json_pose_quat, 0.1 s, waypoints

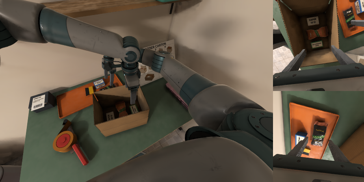R 720 -31 907, -6 23 -97, -97 -25 0, 82. L 443 -119 1039, 4 4 -100, 100 -9 4, 104. Base. Head -22 52. Camera 127 -29 1483, 57 -23 -79, -37 -93 0
{"right": {"position": [0.720, -0.031, 0.907], "rotation": [0.074, -0.785, 0.608, 0.093], "gripper": 0.082}, "left": {"position": [0.443, -0.119, 1.039], "rotation": [0.000, 0.737, 0.676, 0.026], "gripper": 0.104}, "base": [0.000, 0.000, 0.000], "head": [-0.383, 0.906]}

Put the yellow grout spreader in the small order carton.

{"right": {"position": [0.720, -0.032, 0.907]}, "left": {"position": [0.509, -0.033, 1.080], "rotation": [-0.005, 0.733, 0.652, 0.195], "gripper": 0.100}, "head": [-0.368, 0.903]}
